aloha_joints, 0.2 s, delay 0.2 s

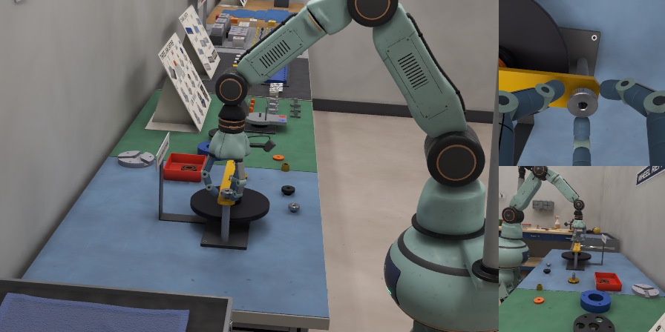R joints 5 22 105 1 46 -73, 471 -45 998, 1 0 -100, 39 92 0, 40, tips 0 -28 147, 24 14 146, -24 14 146. Torso joints 301. Base. Camera 350 1487 1648, 5 -93 -36, -100 -7 6
[0.093, 0.388, 1.837, 0.013, 0.804, -1.269, 0.28, 0.000, -0.028, 0.147, 0.024, 0.014, 0.146, -0.024, 0.014, 0.146, 0.301, 0.000, 0.000, 0.000]

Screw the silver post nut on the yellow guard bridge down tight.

[0.092, 0.390, 1.835, 0.010, 0.807, -2.162, 0.21, 0.000, -0.022, 0.147, 0.020, 0.012, 0.147, -0.020, 0.012, 0.147, 0.301, 0.000, 0.000, 0.000]
